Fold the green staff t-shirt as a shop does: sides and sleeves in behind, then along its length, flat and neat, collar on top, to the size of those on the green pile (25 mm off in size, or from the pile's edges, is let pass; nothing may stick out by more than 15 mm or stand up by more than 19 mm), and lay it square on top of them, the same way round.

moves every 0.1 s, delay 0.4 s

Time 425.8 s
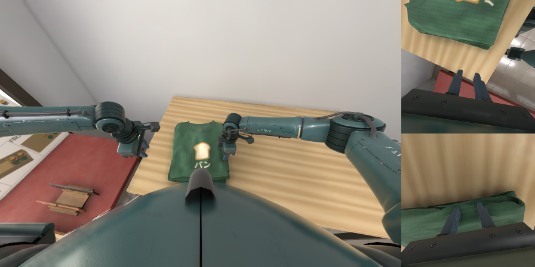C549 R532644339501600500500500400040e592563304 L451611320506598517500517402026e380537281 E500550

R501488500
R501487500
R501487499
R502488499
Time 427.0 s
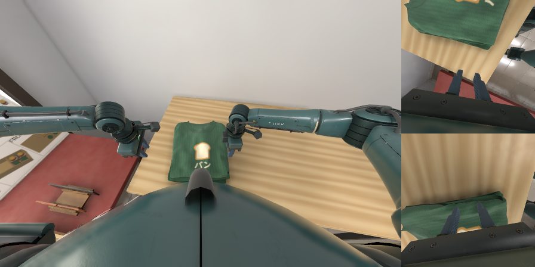C550 R536632335501600500500500400040e598557302 L451611320506598517500517402026e380537281 E500550

R505499494
hold
R500500500
hold
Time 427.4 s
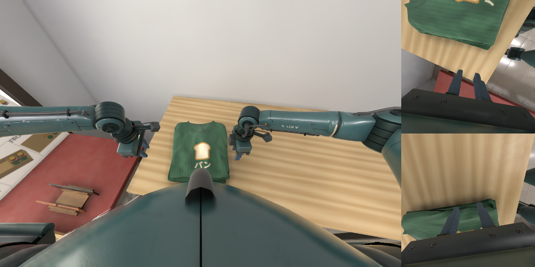C549 R541629330501600500500500400040e605555298 L451611320506598517500517402026e380537281 E500550

R499500500
R496501497
R493502494500500500496
R490503491
R487503490500500500495e493501505
R486505488e491502506
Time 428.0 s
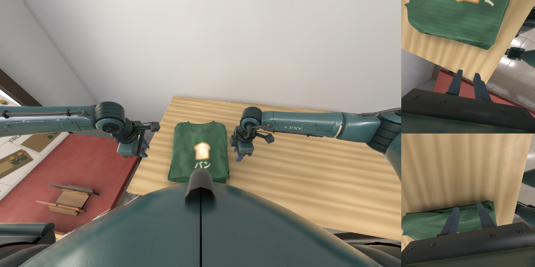C550 R542629329501600500500500400040e606554297 L451611320506598517500517402026e380537281 E500550

R485506487500500500497
R486507488
R488508490500500500497
R492510493
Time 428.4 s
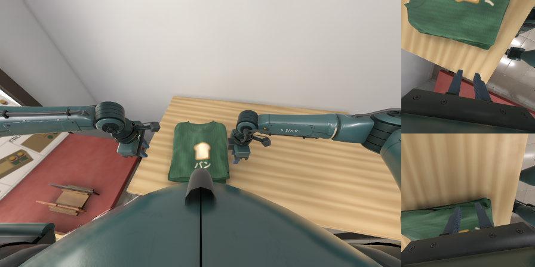C550 R538630325501600500500500400034e604555298 L451611320506598517500517402026e380537281 E500550

R495510496
R498511498
R500511499
R500511500
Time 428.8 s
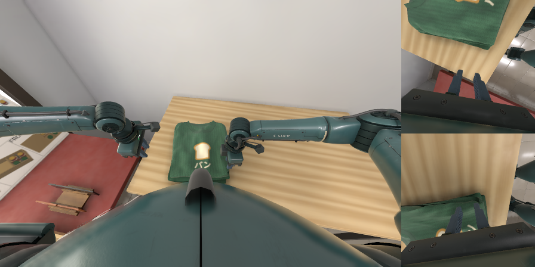C550 R532633320501600500500500400028e600558300 L451611320506598517500517402026e380537281 E500550

R500512501
R500511500
R500510500
R500508500
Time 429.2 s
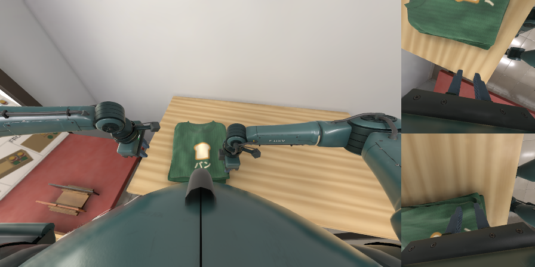C550 R530638319501600500500500400028e599561300 L451611320506598517500517402026e380537281 E500550

R500507500
hold
hold
hold
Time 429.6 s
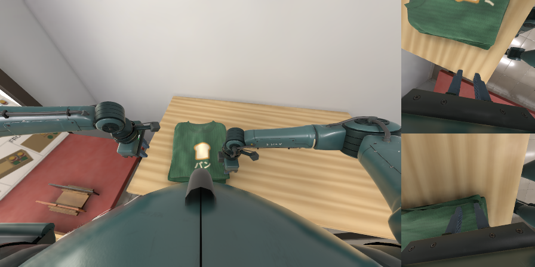C550 R530643319501600500500500400028e598563300 L451611320506598517500517402026e380537281 E500550

R500498500
R500493500
R500490500
R500488500
R500486501
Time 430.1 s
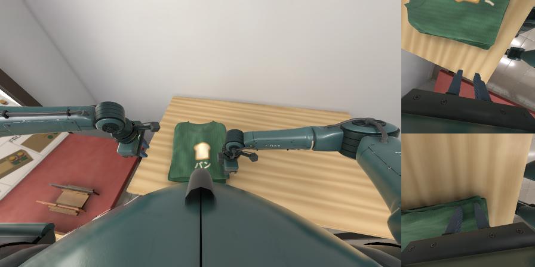C549 R530644319501600500501500400028e598564300 L451611320506598517500517402026e380537281 E500550

R500486501
R500488500
R500490500500500500503
R498493501
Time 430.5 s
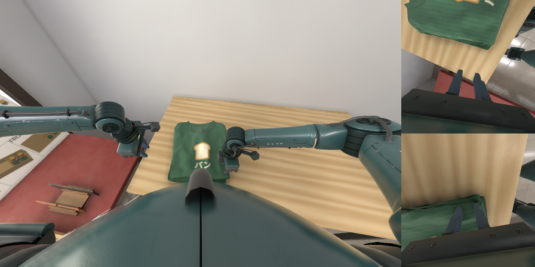C550 R530640319501600500500500400028e598562300 L451611320506598517500517402026e380537281 E500550

R493497503500500500504
R480500509
R466501516500500500504
R458502520
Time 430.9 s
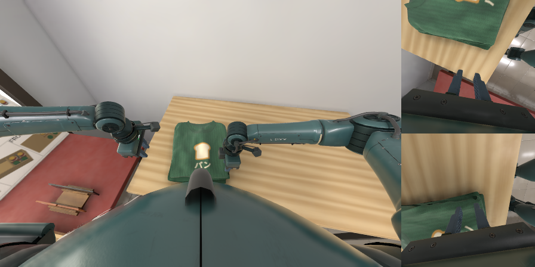C550 R530635319501600500500500400031e599559300 L451611320506598517500517402026e380537281 E500550

R458503519500500500503
R469504513
R483504508
R494504504
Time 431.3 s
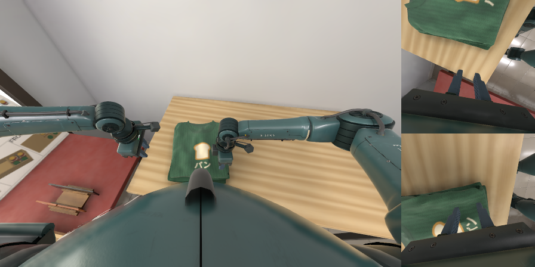C549 R522634323501600500500500400039e591560305 L451611320506598517500517402026e380537281 E500550

R498506501
R500508500
R500508500
R500508500
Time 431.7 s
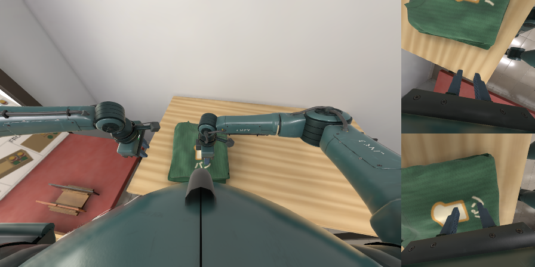C550 R508636329501600500500500400042e577563309 L451611320506598517500517402026e381537281 E500550

R500508500
R500508500
R501508500
R500506500
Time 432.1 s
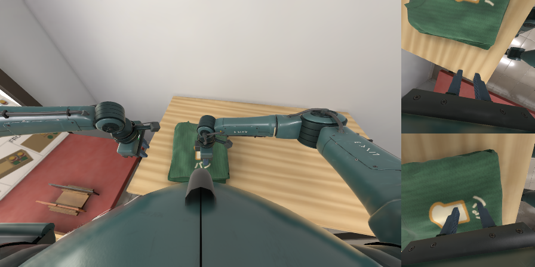C550 R508639330501600500500500400042e576564309 L451611320506598517500517402026e380537281 E500550

R500505500
hold
hold
hold
